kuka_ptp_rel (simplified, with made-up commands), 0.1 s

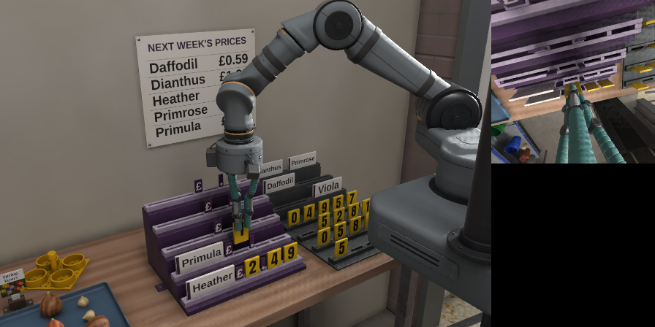R joints 31 -87 46 87 -14 54 11, 429 270 134, 0 0 -100, 50 -86 0, 11. Torso joints 821. Base. Camera -351 718 623, 80 -48 -36, -52 -86 -2

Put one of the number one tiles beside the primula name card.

PTP_REL {A1 0.11, A2 -0.15, A3 1.21, A4 0.00, A5 0.40, A6 -1.45, A7 0.46}
GRIP(0.0)
